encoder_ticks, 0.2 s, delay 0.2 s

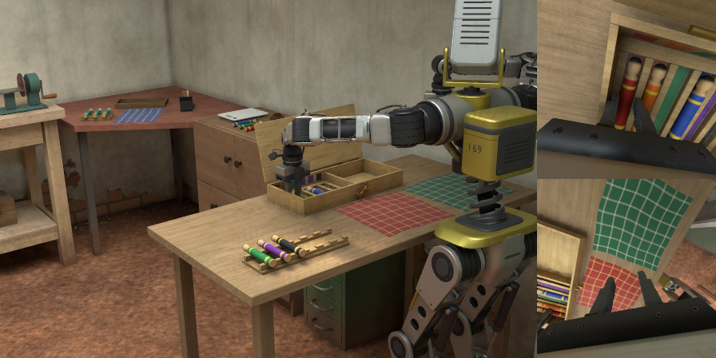R joints 107 55 -93 122 -77 94 -63, 358 -199 242, 0 0 -100, -77 -64 0, 40. L joints 81 29 -104 56 -86 71 -147, 568 247 30, 0 0 -100, 11 -99 0, 26. Torso joints 422. Base. Camera -1274 1376 833, 83 -46 -32, -50 -86 -4
3260,2678,985,3441,1175,3115,1336,40,2975,2381,866,2680,1070,2855,374,26,422,0,0,2048

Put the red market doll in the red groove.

3261,2678,985,3442,1175,3115,1336,40,2991,2393,868,2703,1071,2867,384,26,422,0,0,2048
